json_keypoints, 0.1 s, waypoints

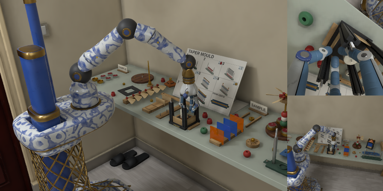R 435 -383 92, -1 -3 -100, -3 100 -3, 15, tips 0 -15 146, 13 8 146, -13 7 146. Base. Camera -662 -1449 891, 55 72 -42, 77 -63 -8
{"arm": {"points": [435.3, -379.3, 211.6, 435.1, -399.8, 92.1, 434.0, -365.2, 91.2], "thumb": [0.0, -15.5, 146.3], "index": [13.0, 7.8, 146.3], "middle": [-13.3, 7.4, 146.4]}, "base": [0.0, 0.0, 0.000]}

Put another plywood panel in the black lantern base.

{"arm": {"points": [435.5, -378.5, 263.3, 435.1, -400.9, 143.9, 433.9, -362.0, 142.9], "thumb": [0.0, -18.5, 146.3], "index": [16.0, 9.8, 146.3], "middle": [-16.3, 9.4, 146.4]}, "base": [-0.3, 0.0, -0.001]}
